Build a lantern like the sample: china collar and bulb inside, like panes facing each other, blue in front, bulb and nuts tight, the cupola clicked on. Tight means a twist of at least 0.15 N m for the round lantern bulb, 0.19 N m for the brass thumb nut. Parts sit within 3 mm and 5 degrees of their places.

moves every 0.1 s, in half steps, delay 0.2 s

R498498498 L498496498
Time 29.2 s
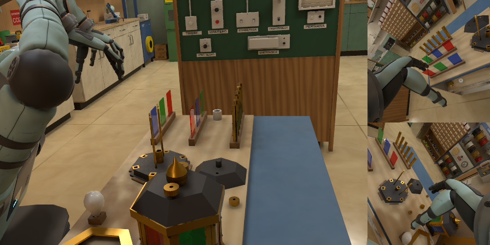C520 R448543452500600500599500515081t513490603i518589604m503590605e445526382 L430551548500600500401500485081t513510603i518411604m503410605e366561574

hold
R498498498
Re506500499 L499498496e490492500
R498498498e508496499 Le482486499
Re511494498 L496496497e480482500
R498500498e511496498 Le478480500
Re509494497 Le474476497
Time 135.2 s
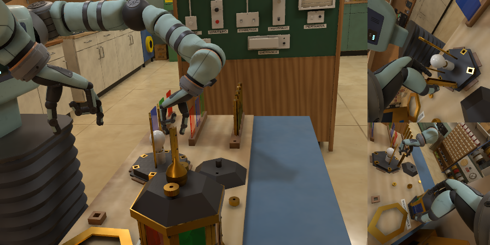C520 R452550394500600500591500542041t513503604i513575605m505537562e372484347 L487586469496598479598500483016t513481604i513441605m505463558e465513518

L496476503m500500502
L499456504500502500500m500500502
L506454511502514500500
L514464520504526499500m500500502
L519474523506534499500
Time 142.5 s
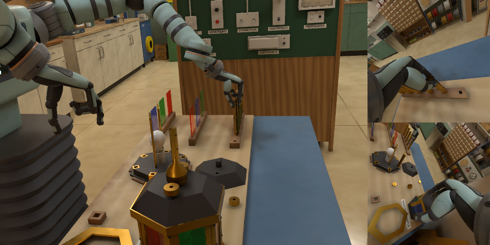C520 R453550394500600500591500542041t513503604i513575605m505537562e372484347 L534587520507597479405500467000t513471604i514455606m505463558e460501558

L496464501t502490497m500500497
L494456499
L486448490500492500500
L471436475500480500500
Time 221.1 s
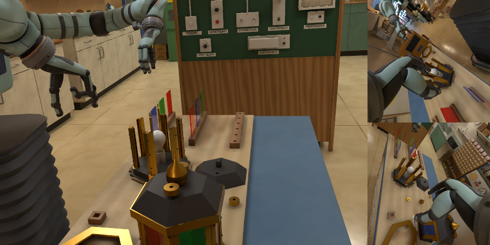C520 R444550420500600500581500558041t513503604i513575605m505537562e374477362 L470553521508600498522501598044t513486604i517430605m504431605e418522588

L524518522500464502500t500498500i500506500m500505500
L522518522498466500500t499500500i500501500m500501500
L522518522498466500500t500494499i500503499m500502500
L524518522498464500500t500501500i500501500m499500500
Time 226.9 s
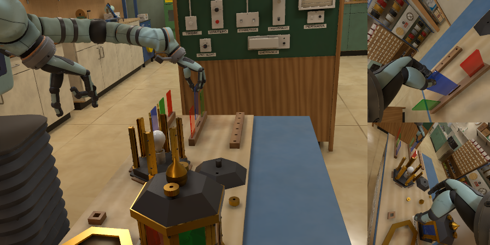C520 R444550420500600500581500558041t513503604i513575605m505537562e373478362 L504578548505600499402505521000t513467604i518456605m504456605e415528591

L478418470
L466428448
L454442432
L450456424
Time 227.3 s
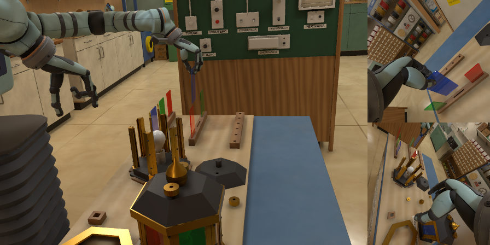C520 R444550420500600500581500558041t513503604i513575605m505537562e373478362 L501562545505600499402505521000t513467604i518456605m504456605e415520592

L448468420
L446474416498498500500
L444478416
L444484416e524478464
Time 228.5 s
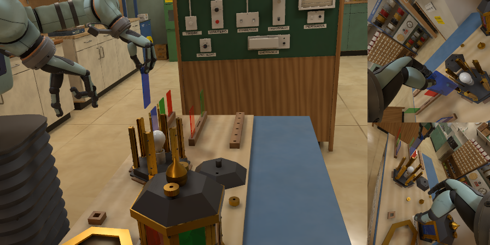C520 R444550419500600500581500558041t513503604i513575605m505537562e373477362 L467549491506600499402506519000t513467604i518456605m504456605e428507570

L484524482
L494516498
R498496504 L496504502498498500500
hold
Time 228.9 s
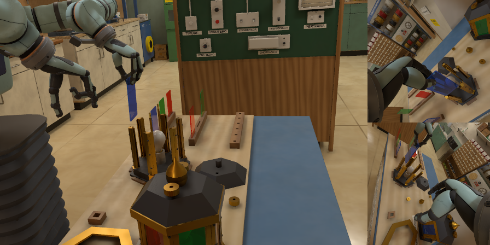C520 R444550419500600500581500558041t513503604i513575605m505537562e374477362 L460553480505600500402505519000t513467604i518456605m504456605e431507561

L498496502500500500500
hold
hold
hold
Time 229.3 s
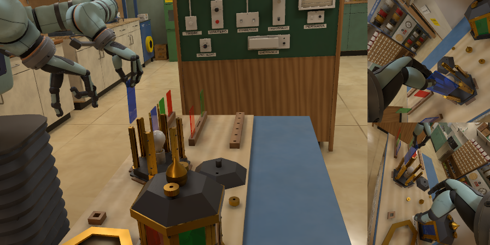C520 R444550419500600500581500558041t513503604i513575605m505537562e373477362 L460554480505600499402505518000t513467604i518456605m504456605e431508560

hold
L498496504
L498498504t502487495i499509496
L498498504
hold
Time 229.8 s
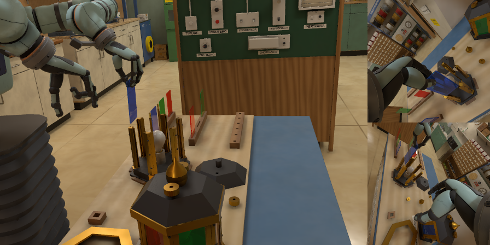C520 R444550419500600500581500558041t513503604i513575605m505537562e373477362 L460554480505600499402505518000t513467604i518456605m504456605e431508560

hold
hold
L498498502500502500500
L498500502500504500500
hold
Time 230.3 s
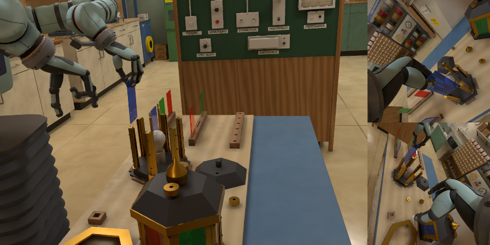C520 R444550419500600500581500558041t513503604i513575605m505537562e373477362 L461554481505600499402505518000t513467604i518456605m504456605e431508561

L500498502500504500500
L500498502
L498498502
hold
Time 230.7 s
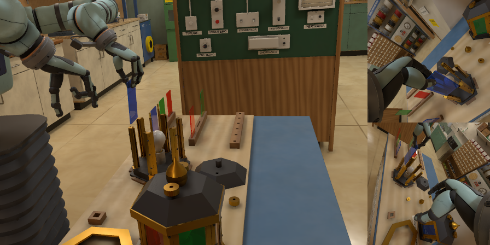C520 R444550419500600500581500558041t513503604i513575605m505537562e373477362 L461555481505600499402505521000t513467604i518456605m504456605e431509561

hold
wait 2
L498498502
L498500502500502500500
L498502502
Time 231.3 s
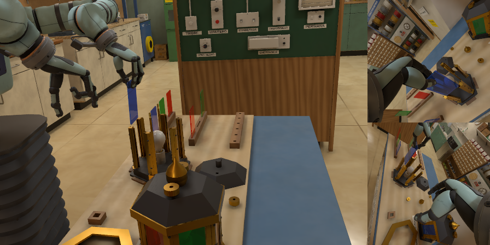C520 R444550419500600500581500558041t513503604i513575605m505537562e373477362 L461555481505600499402505522000t513467604i518456605m504456605e431509561

L498504502
L498508502
L498508502
L498508502
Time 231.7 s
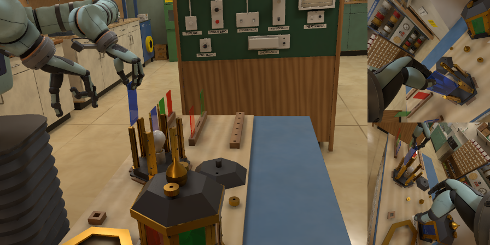C520 R444550419500600500581500558041t513503604i513575605m505537562e373477362 L461556481505600499403505522000t513467604i518456605m504456605e431510561

L496508502
L496506502
L498506502
hold
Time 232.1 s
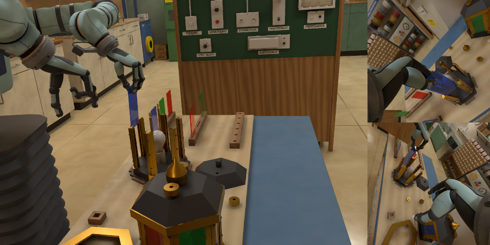C520 R444550419500600500581500558041t513503604i513575605m505537562e373477362 L461559481505600499403505522000t513467604i518456605m504456605e431511561

hold
hold
L496514502
L494532504
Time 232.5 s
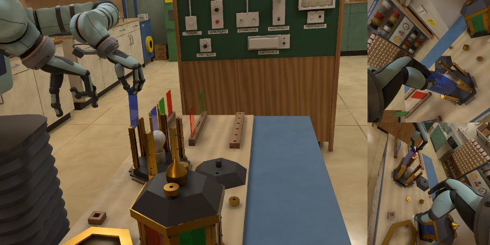C520 R444550419500600500581500558041t513503604i513575605m505537562e373477362 L461560480505600499403505522000t513467604i518456605m504456605e431512561

L492540504
L494542502
L494546502
L496548502
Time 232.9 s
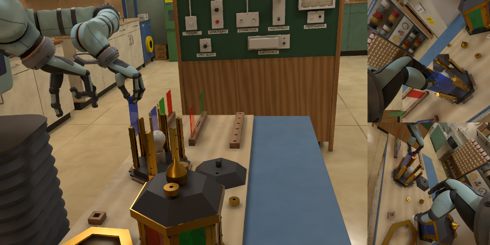C520 R444550419500600500581500558041t513503604i513575605m505537562e373477362 L460567481505600499403505523000t513467604i518456605m504456605e431516561

L496548502
L496546504
L496540504
L496534502
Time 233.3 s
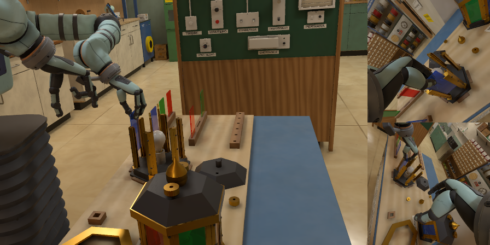C520 R444550419500600500581500558041t513503604i513575605m505537562e373477362 L460578481505600499403505522000t513467604i518456605m504456605e431524561

L496524502
L498514502
L498506502
hold
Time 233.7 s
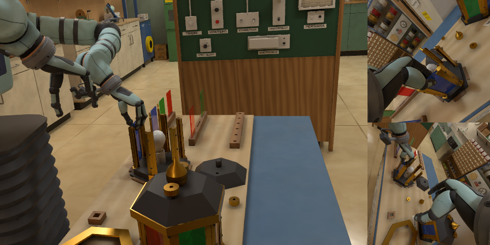C520 R444550419500600500581500558041t513503604i513575605m505537562e373477362 L460585481505600499403505522000t513467604i518456605m504456605e430529561

hold
Lt501493498i500504498m500502499
Lt499500500i500501500m500501500
Lt500501500i500499500m500499500
Lt500501500i500498500m500498500
Lt500502500i500498500m500497500
Lt500502500i500497500m500497500
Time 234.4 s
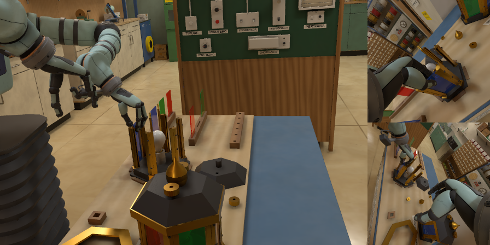C520 R444550419500600500581500558041t513503604i513575605m505537562e373477362 L460586481505600499403505522001t513469605i518455605m503455606e430530561

Lt500508500i500491500m500491500
hold
hold
hold
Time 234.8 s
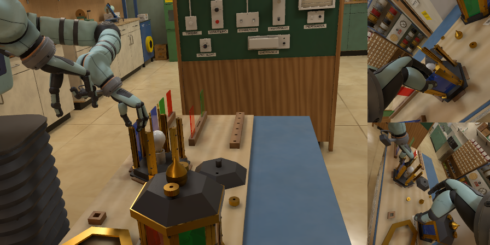C520 R444550419500600500581500558041t513503604i513575605m505537562e373477362 L460586481505600499403505522012t513473605i518449605m503448605e430530561

hold
hold
L498486502
L498466502
L498448502
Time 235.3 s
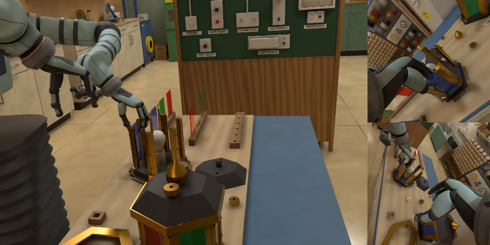C520 R444550419500600500581500558041t513503604i513575605m505537562e373477362 L460586481505600499403505522019t513477605i518445605m503445606e430530561

L498436502
L506432512502500500500
L522432530504500498500
L540446546506500498500
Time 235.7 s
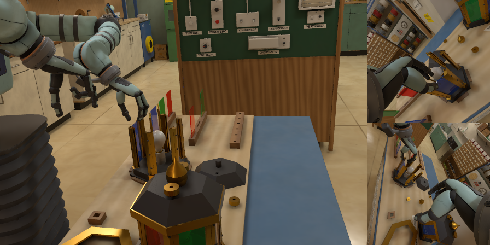C520 R444550419500600500581500558041t513503604i513575605m505537562e373477362 L460576481505600499403505522019t513477605i518445605m503445606e431524561

L554470562508498498500
L562492572510498498500
L564506574510498498500
L562516572510498498500
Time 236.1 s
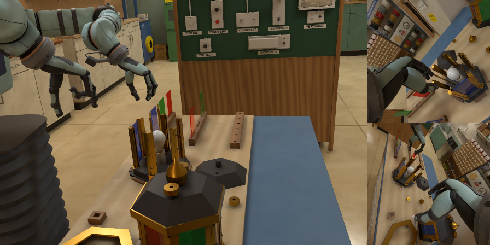C520 R444550419500600500581500558041t513503604i513575605m505537562e373477362 L468566490506600503403505522019t513477605i518445605m503445606e429517568

L562522570510498496500
L560528568508500496500
L558534568508500496500
L554542564508498496500e496520508
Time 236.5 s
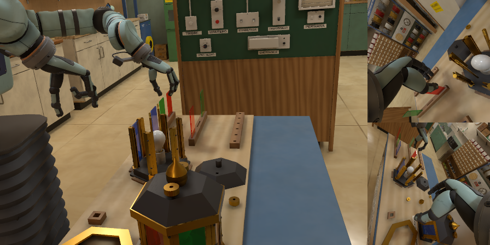C520 R444550419500600500581500558041t513503604i513575605m505537562e373477362 L482569506507599511402505521020t513477605i518445605m503445606e426519575

L552550560508498496500e498522502
L540556548506500498500
L522554528504500498500
L508550512
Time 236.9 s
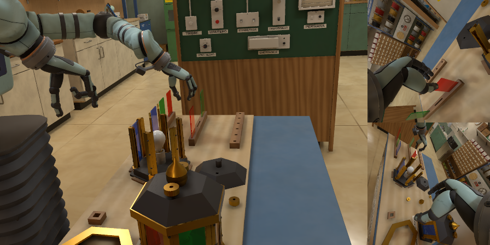C520 R444550420500600500581500558041t513503604i513575605m505537562e373478362 L495579520509598517402505521020t513477605i518445605m503445606e425523577

L500540502
L498526500
hold
hold
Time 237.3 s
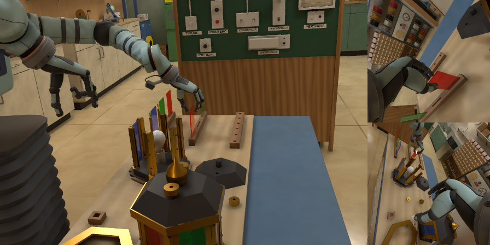C520 R444550420500600500581500558041t513503604i513575605m505537562e373478362 L499590524509598519402505521020t513477605i518445605m503445606e425530576

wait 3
L496498500
hold
L498496500
hold
hold
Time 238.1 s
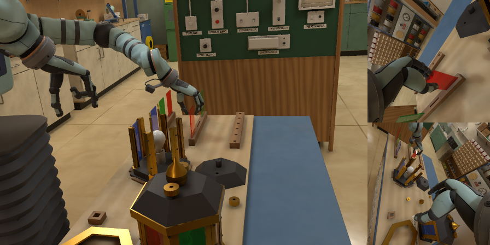C520 R444550419500600500581500558041t513503604i513575605m505537562e373478362 L499592524510598519402505521020t513477605i518445605m503445606e425531576

L498498500502498500500t500496500i500503500m500504500
L500498502t500494500i500505500m500506500
Lt500494500i500505500m500506500
Lt500495500i500506500m500506500
Lt500495500i500506500m500506500
